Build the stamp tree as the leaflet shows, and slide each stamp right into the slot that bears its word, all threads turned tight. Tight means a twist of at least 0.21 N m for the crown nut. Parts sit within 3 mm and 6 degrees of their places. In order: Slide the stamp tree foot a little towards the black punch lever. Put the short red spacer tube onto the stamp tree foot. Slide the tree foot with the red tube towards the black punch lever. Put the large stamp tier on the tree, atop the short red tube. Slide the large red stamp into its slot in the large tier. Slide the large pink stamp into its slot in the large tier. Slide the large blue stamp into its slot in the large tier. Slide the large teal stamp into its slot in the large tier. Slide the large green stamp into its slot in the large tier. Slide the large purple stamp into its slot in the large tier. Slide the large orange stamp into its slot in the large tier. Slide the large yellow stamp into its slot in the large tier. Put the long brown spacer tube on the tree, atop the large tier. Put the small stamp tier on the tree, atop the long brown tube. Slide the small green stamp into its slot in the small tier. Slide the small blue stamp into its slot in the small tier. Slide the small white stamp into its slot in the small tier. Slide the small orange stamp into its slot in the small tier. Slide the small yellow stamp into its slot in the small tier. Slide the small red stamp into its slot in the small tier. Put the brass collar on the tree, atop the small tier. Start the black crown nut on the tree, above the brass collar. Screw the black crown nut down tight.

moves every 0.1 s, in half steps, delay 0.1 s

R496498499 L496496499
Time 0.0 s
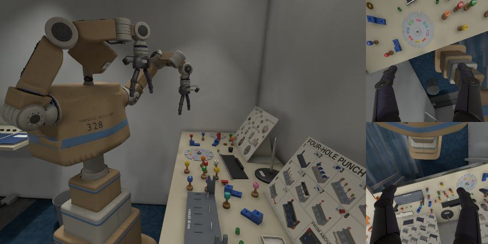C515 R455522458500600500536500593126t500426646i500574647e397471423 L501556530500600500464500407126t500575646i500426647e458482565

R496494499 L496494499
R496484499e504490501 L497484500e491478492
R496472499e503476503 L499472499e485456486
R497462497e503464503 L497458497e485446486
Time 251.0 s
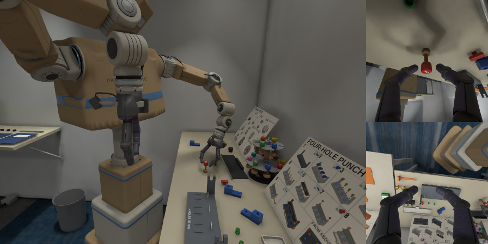C515 R470548358500600500497500600038t500473646i500527647e423461337 L530614478458583462567499426036t500527646i500474646e540515540

Lt500496500i500505500
Li500505500
Lt500496500
Lt500496500i500505500
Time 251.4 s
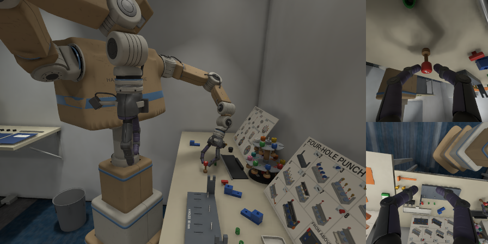C515 R470548358500600500497500600038t500473646i500527647e423461337 L530614478459583462567499426025t500521645i500480646e540515540

Li500505500
Lt500499500i500504499
Lt500494498i500511496
Lt500489496i500518492
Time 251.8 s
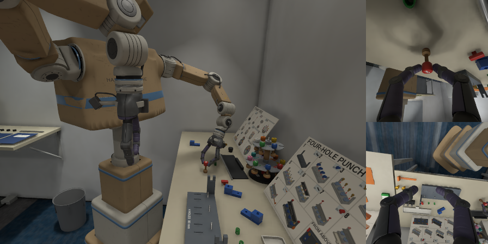C515 R470548358500600500497500600038t500473646i500527647e423461337 L530614478458583462567499426021t500520646i500482647e540515540

Lt500488495i500518492
L497484500t500486495i500519492
L497458500501500501500t500487495
L497426500
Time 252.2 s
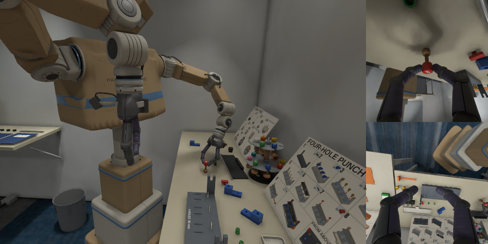C515 R470548358500600500497500600038t500473646i500527647e423461337 L530613478458583462567499426018t500519645i500484646e540514540

L497396500
L504378498500498500500
L514370497500494500500
L538376494501484501500
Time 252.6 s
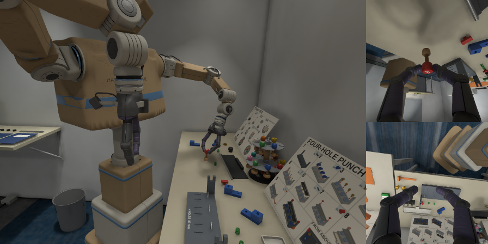C515 R470548358500600500497500600038t500473646i500527647e423461337 L531593478459583462568500426018t500519645i500484646e539505548

L567394489500472503500
L591418483500462503500
L611438480499456501500
L619454479500452500500
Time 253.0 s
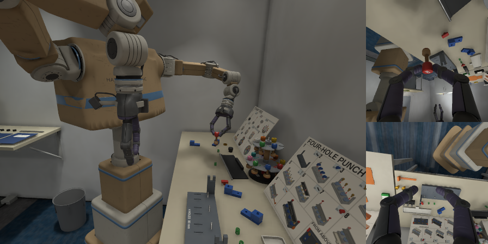C515 R470548358500600500497500600038t500473646i500527647e423461337 L544571476467583455580500440018t500519645i500484646e538497551

L621462478500450500500e520482467
L624464478500448500500
L624464478501446499500
L621466478501448499500
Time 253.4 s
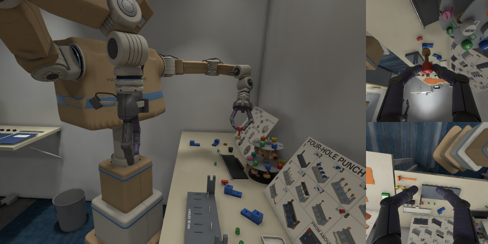C515 R470548358500600500497500600038t500473646i500527647e423461337 L574562471486583445597501477018t500519645i500484646e542493543

L622464476500448497500
L625464476501446496500
L624468478503446497500
L617488477501450499500
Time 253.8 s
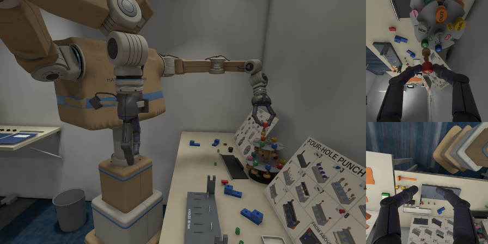C515 R470548358500600500497500600038t500473646i500527647e423461337 L598556467504583444600501509018t500519645i500484646e545491532

L604522479501454499500e507516365
L588550484501460496500e497552373
L556576492501476493500e489584414
L527592495501488493500
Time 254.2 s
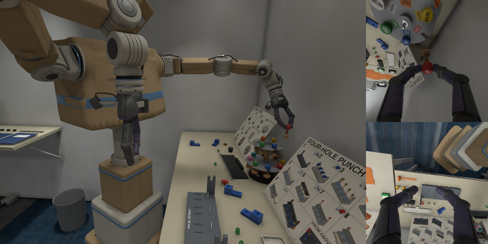C515 R470549358500600500497500600038t500473646i500527647e423461337 L621560463521583449591502541018t500519645i500484646e547494506

L507578498
L497548500500498497500
L493524502
hold
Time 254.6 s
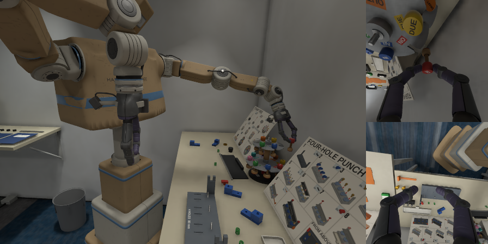C515 R470548358500600500497500600038t500473646i500527647e423461337 L625575462525583450589500545018t500519645i500484646e545508501

Le502502507
L492498500
hold
hold
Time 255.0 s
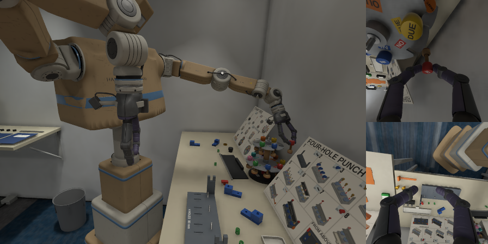C515 R470548358500600500497500600038t500473646i500527647e423461337 L625577462525583450589500545018t500519645i500484646e545509502

hold
hold
L479504511499498499500e508474529
L458508516497500500500
L447500516
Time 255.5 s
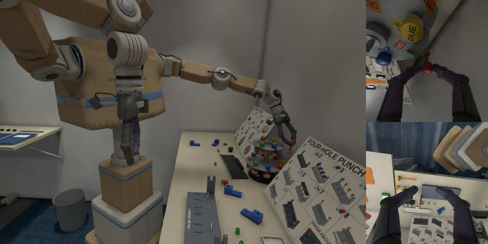C515 R470549358500600500497500600038t500473646i500527647e423461337 L625578463526582450588500547018t500519645i500484646e546507505

L451498518501502501500
L460502514
L468504511
L479502505
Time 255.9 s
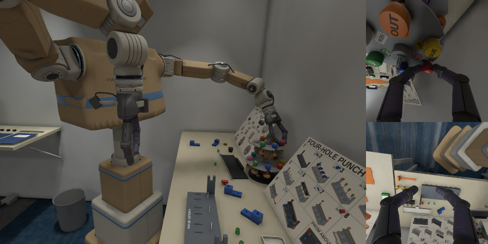C515 R470548358500600500497500600038t500473646i500527647e423461337 L616579466526582450589500546018t500519645i500484646e547500522

hold
hold
L493496499
L493496496
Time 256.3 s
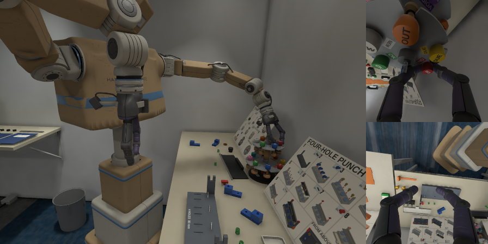C515 R470548358500600500497500600038t500473646i500527647e423461337 L614580467526582450589500545018t500519645i500484646e547500525

Li500518493
hold
hold
hold
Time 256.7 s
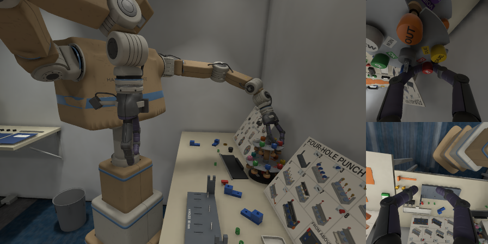C515 R470548358500600500497500600038t500473646i500527647e423461337 L614580466525583450589500545018t500519645i500484646e547500524

hold
L496496504501500499500
L497496506
hold
hold
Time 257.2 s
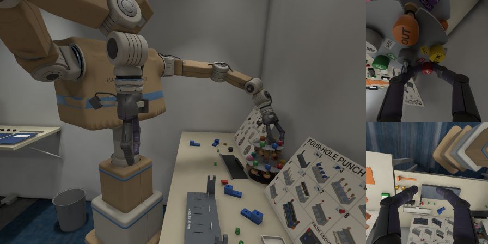C515 R470548358500600500497500600038t500473646i500527647e423461337 L614580467526583450589500545018t500519645i500484646e547500525

hold
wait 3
L493496499
hold
hold
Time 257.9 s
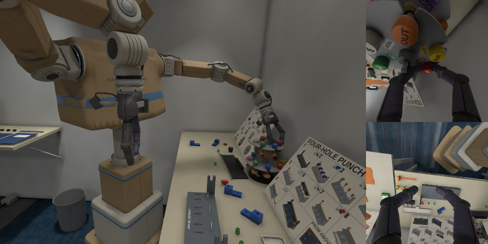C515 R470548358500600500497500600038t500473646i500527647e423461337 L614580467526583450589500545018t500519645i500484646e547500525

hold
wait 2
Lt500493498i500509497
L496496499499500501500t500499500i500501500
Lt500502500i500498500
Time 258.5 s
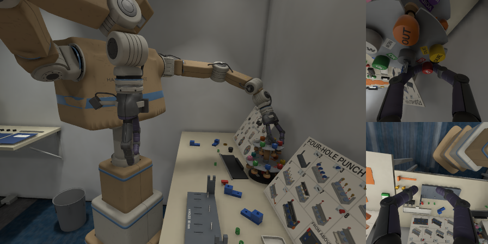C515 R470548358500600500497500600038t500473646i500527647e423461337 L614580467526583450589500545019t500519646i500484646e547499525

L494494500t500504500i500496500
L496488502t500507500i500491500
L497478500t500507500i500492500
L497462500t500503500
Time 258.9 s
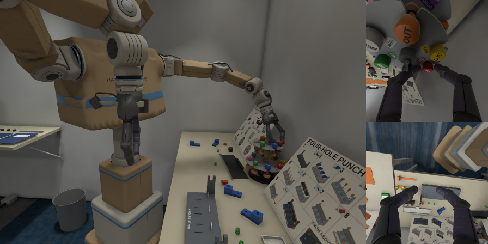C515 R470548358500600500497500600038t500473646i500527647e423461337 L614579467525583450589500545031t500525646i500478647e547499525

L496452499
L496456499
L496470499
L497484500
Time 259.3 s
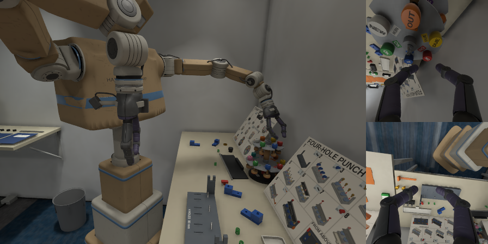C515 R470548358500600500497500600038t500473646i500527647e423461337 L614570467526582449589500545036t500527646i500474647e547494527

hold
hold
L494496500
hold
hold
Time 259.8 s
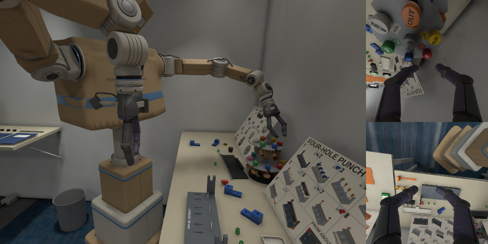C515 R470548358500600500497500600038t500473646i500527647e423461337 L614570467525583450589500545036t500527646i500474647e547494527

hold
hold
hold
L496496499
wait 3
Lt500502501i500498501
Lt500514504i500486503
Lt500528504i500470503
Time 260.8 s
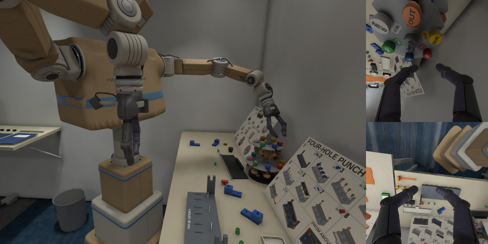C515 R470548358500600500497500600038t500473646i500527647e423461337 L614570467525583450589500545044t500531648i500470648e547494527

Lt500538500i500459499
Lt500533496i500466497
Lt500520496i500479496
hold
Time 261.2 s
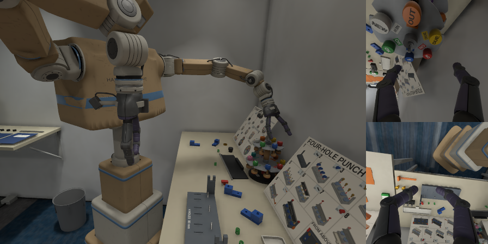C515 R470548358500600500497500600038t500473646i500527647e423461337 L614570467525583450589500545121t500569648i500431648e547494527

Lt500504499
hold
Lt500501500
L496490502t500487500i500512500
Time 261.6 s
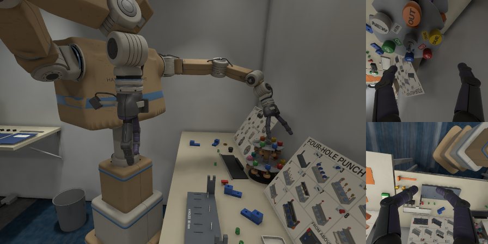C515 R470548358500600500497500600038t500473646i500527647e423461337 L614570467525583450589500545126t500575646i500426647e547494527

L495478506t500487500
L485474525504496501500t500489500i500511500
L475482553510488504500t500493499i500510499
L467502581512482505500t500494500i500511500
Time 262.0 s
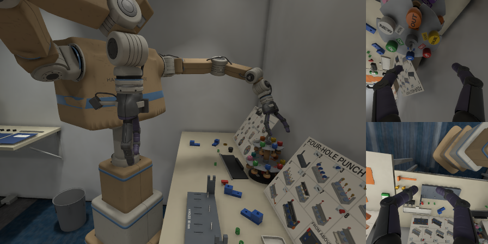C515 R470548358500600500497500600038t500473646i500527647e423461337 L612567471526584452588500548106t500562646i500439647e546492530

L462524598512480508500t500494500i500511500
L461540605515480511500t500494500i500512499
L461548605515480511500t500493500i500512495
L460548602513478512500t500492500i500512490
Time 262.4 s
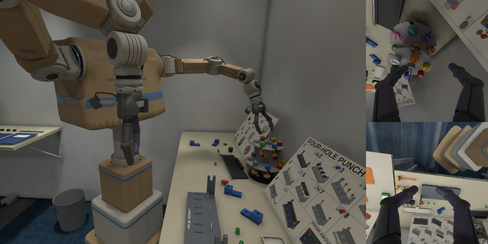C515 R470548358500600500497500600038t500473646i500527647e423461337 L604575494527590466579500561080t500552646i500456645e540492546

L460548602513478512500t500492500i500513486
L460548602513480512500t500492497i500511489
L460548602512480511500t500492493i500505493
L462548604512478511500t500492490i500503498
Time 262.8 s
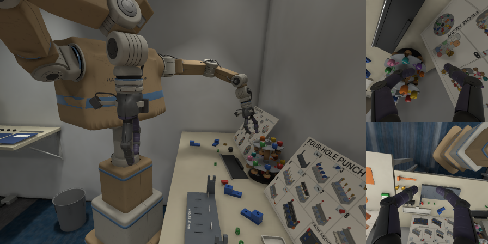C515 R470548358500600500497500600038t500473646i500527647e423461337 L597584514524594476570500572057t500543645i500470632e536495553

L463546602512478514500t500488487i500503499
L462546604512478514500t500490490
L460548602510478512500t500493496i500501500
L460548602509478514500t500503505i500505499
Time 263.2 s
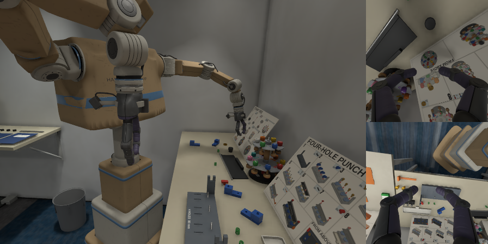C515 R470548358500600500497500600038t500473646i500527647e423461337 L590595536518598488557500582041t500530631i500473631e532498559

L462548604509478514500t500506504i500501500
L463548602509480514500t500500497
L463548602508480515500t500496495i500498500
L466546596506480514500t500495496
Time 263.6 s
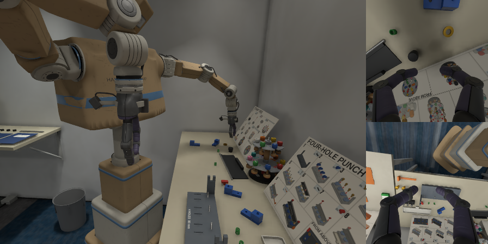C515 R470548358500600500497500600038t500473646i500527647e423461337 L581608561507600496542501591041t500531631i500474630e531503560

L468544588506482511500i500499500
L477534563506486508500t500498500
L483526539504492504500
L491514519503496503500t500499500
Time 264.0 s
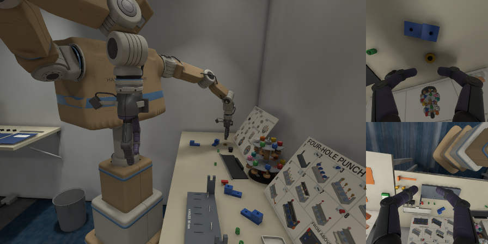C515 R470548358500600500497500600038t500473646i500527647e423461337 L577616575500600499533500595039t500528630i500473630e533511556

L493506507
L496500502
hold
hold
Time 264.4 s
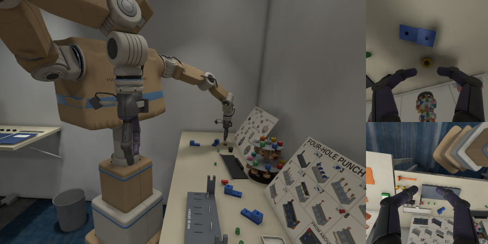C515 R470548358500600500497500600038t500473646i500527647e423461337 L576618577500600500532500595038t500528630i500473630e533515554

hold
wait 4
L499516499
L499536499499498499500
L497540497
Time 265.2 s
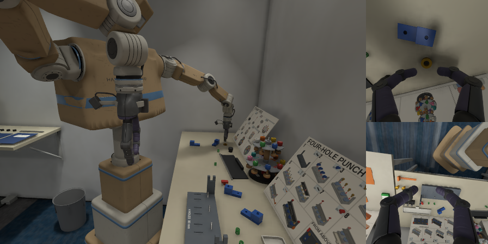C515 R470548358500600500497500600038t500473646i500527647e423461337 L576620577500600500532500595038t500528630i500473630e533516553

L497532497
L497520497
L496508499
hold
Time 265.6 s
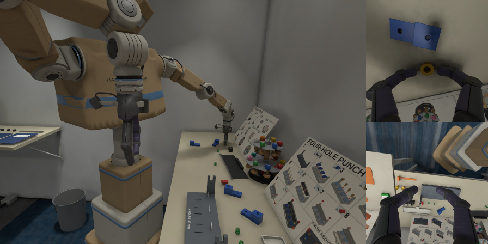C515 R470548358500600500497500600038t500473646i500527647e423461337 L576627577500600500531501595038t500528630i500473630e530529546

hold
hold
L496496499501502499500
L494496500
L493498502
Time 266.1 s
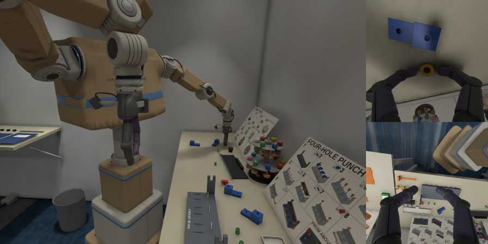C515 R470548358500600500497500600038t500473646i500527647e423461337 L576627577500600500531500595038t500528630i500473630e531529546

L494500500
L496502499
L496504499
L496494499
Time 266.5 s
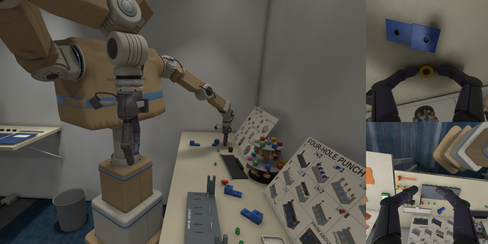C515 R470548358500600500497500600038t500473646i500527647e423461337 L576628577500600500532500595038t500527630i500473630e530531546

L496494496i500500501
hold
L496496499
hold
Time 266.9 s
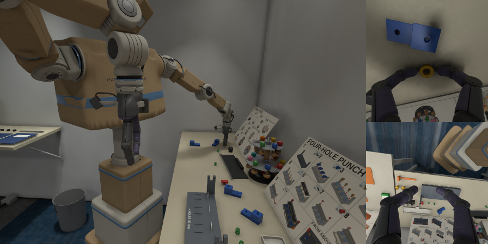C515 R470548358500600500497500600038t500473646i500527647e423461337 L576628577500600500532500595038t500527630i500473630e530530546

hold
Lt500498500i500502501
L497496497t500495500i500505500
hold
Li500505500
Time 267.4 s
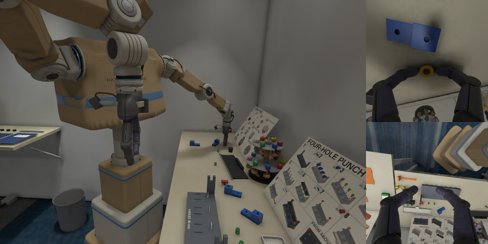C515 R470548358500600500497500600038t500473646i500527647e423461337 L576628577500600500532500595032t500524630i500476630e530530546

Lt500498500i500505500
Lt500498500i500505500
L494496497t500497500i500505500
L494498497t500497500i500502500
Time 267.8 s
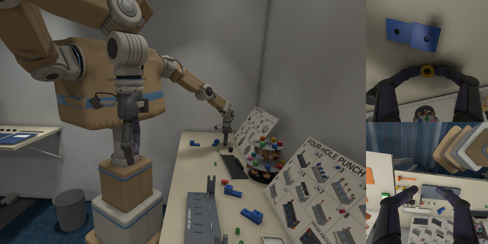C515 R470548358500600500497500600038t500473646i500527647e423461337 L576628577500600500532500595025t500522630i500481630e530531546

Lt500500499i500502499
Lt500499499i500505498
Lt500498498
L496496499t500496499i500506498
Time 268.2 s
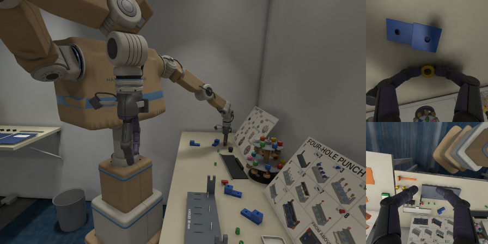C515 R470548358500600500497500600038t500473646i500527647e423461337 L576628577501600500532500595023t500522629i500482630e530531546

hold
hold
L497490500
L496480499
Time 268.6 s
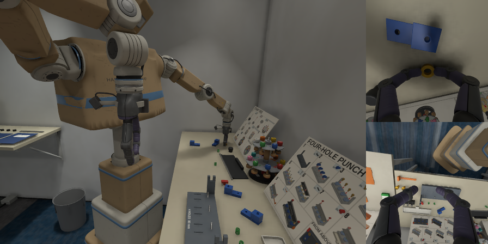C515 R470548358500600500497500600038t500473646i500527647e423461337 L576628577500600500532500595022t500521630i500482630e530530546

L496468499
L496456499
L496432499
L496406496
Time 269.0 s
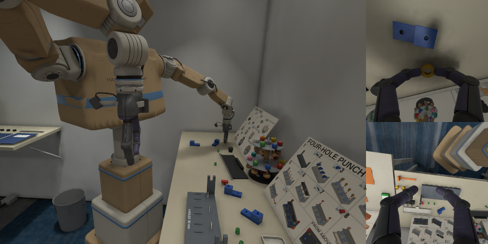C515 R470548358500600500497500600038t500473646i500527647e423461337 L576622577501600500532499595022t500521630i500483630e532522550

L494386497
L491378498
L491382498
L494394497
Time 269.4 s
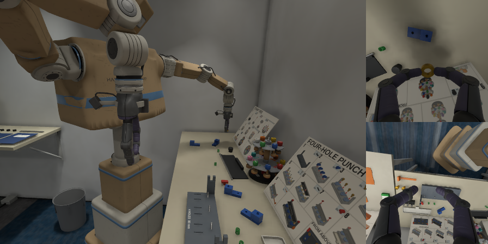C515 R470548358500600500497500600038t500473646i500527647e423461337 L576599577502600500532499595022t500521630i500483630e529502563

L496418499
L496442499
L496470499
hold
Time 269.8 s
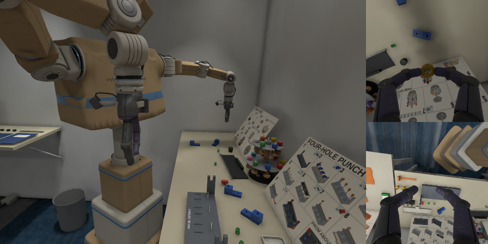C515 R470548358500600500497500600038t500473646i500527647e423461337 L576584577501600500532500595022t500521630i500483630e525496567

hold
hold
B500500499
B498502490
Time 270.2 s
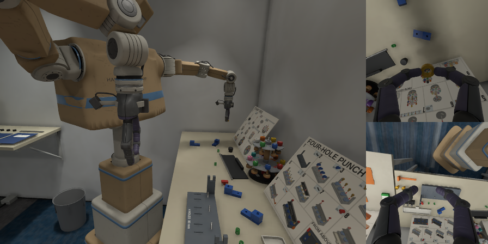C515 R470548358500600500497500600038t500473646i500527647e423461337 L576584577501600500532500595022t500521630i500483630e526496567

B495505473
B493508456
B491510443
B490511438
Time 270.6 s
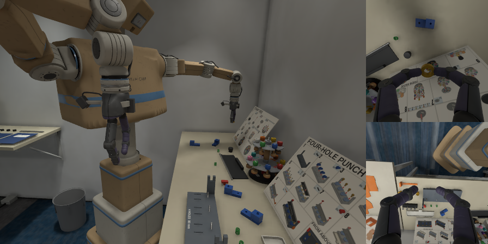C515 R460548358500600500506500600038t500473646i500527647e414461340 L586583566501600500540500591022t500521630i500483630e533496562

B490510442
B492508452
B494506466
B497503485
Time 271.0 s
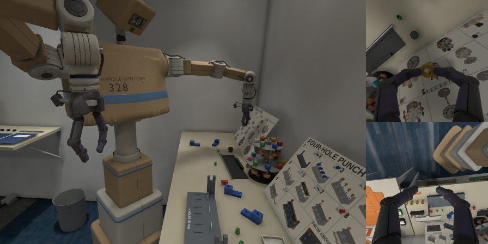C515 R443548361500600500521500598038t500473646i500527647e393461350 L600583546501600500554500584022t500521630i500483630e548496550

hold
hold
hold
hold
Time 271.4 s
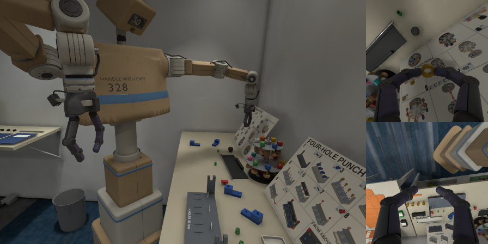C515 R441549361500600500523500597038t500473646i500527647e390461353 L601584544501600500555500583022t500521630i500483630e550496548

hold
hold
hold
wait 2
L498490479500498500500
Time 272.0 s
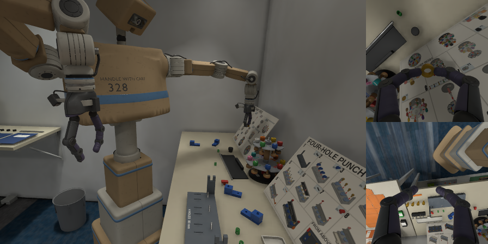C515 R442548361500600500523500597038t500473646i500527647e390461353 L601584544501600500555500583022t500521630i500483630e550496548

L498484455
L498476428500496500500
L499470407500494500500
L498468392500492500500
